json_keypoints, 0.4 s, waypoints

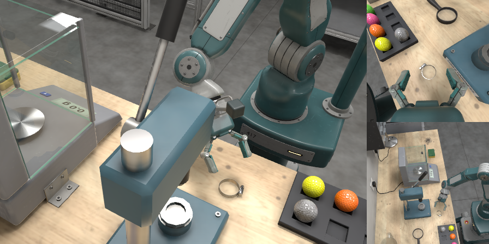R 423 -4 69, 37 67 -64, 87 -49 -1, 70. Camera 880 94 597, -66 -30 -68, -48 88 8
{"arm": {"points": [378.2, -83.9, 146.1, 383.7, 18.6, 69.3, 461.9, -25.6, 68.5]}}

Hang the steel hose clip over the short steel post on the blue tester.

{"arm": {"points": [383.5, -75.3, 91.9, 389.0, 27.1, 15.1, 467.2, -17.1, 14.2]}}
